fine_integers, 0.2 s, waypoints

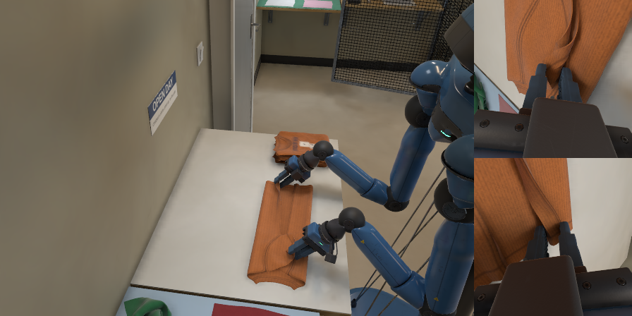R 517 -262 29, 67 0 -75, 75 0 67, 19. L 436 97 34, 67 0 -74, -74 0 -67, 19. Base. Camera 467 1012 1023, 14 -81 -57, -98 -17 0
51750,-26196,2874,17962,17972,6875,1889,43615,9652,3369,-17947,17971,-6937,1935,0,0,0

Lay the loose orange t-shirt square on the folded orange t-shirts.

51661,-26221,2946,17959,17968,6879,1889,43479,9615,3493,-17944,17969,-6942,1935,1,0,0
